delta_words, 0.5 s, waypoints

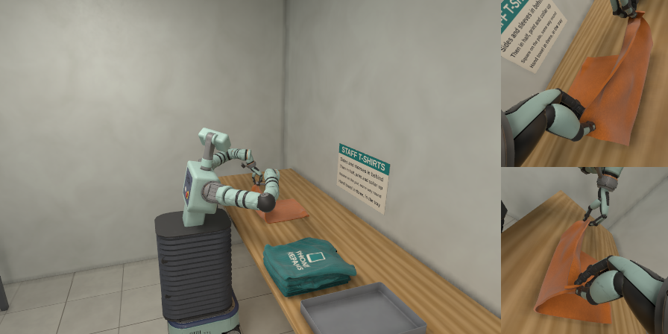R 101 796 1847, -4 100 0, 11 0 99, 0, tips 13 39 103, 21 48 105, 3 42 102. L 26 796 2096, -18 98 3, -97 -18 16, 0, tips 14 -34 103, 17 -47 104, 4 -46 104. Base. Camera 960, 0 31 95, 100 1 0

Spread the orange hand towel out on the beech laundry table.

R right 32 down 41 away 10 tipaway 1 cw 3 tipleft 2t503516492i495487494m500498499 L right 35 down 40 away 9 tipaway 1 ccw 6 tipleft 5t502481491i500512495m500505498 B500500500
